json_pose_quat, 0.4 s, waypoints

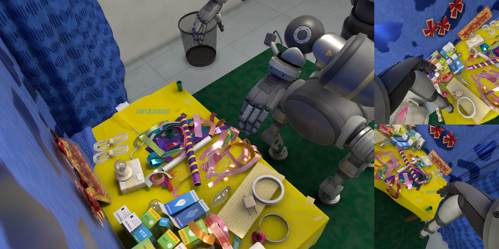R 404 -342 248, -1 0 -100, 100 0 -1, 81, tips 13 -10 103, 18 89 104, 3 90 105, -11 90 102, -24 88 86. L 592 67 326, -1 0 -100, -100 0 1, 81, tips 13 10 103, 18 -89 104, 3 -90 105, -11 -90 102, -24 -88 86. Camera 950 385 879, -30 -56 -77, -80 59 -11
{"right": {"position": [0.404, -0.342, 0.248], "rotation": [0.002, -0.707, -0.707, 0.004], "gripper": 0.081, "thumb": [0.013, -0.010, 0.103], "index": [0.018, 0.089, 0.104], "middle": [0.003, 0.090, 0.105], "ring": [-0.011, 0.090, 0.102], "little": [-0.024, 0.088, 0.086]}, "left": {"position": [0.592, 0.067, 0.326], "rotation": [0.003, 0.707, -0.707, -0.001], "gripper": 0.081, "thumb": [0.013, 0.010, 0.103], "index": [0.018, -0.089, 0.104], "middle": [0.003, -0.090, 0.105], "ring": [-0.011, -0.090, 0.102], "little": [-0.024, -0.088, 0.086]}}

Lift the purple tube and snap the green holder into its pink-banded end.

{"right": {"position": [0.404, -0.343, 0.208], "rotation": [0.011, -0.707, -0.707, 0.009]}, "left": {"position": [0.593, 0.067, 0.292], "rotation": [0.003, 0.707, -0.707, -0.002]}}
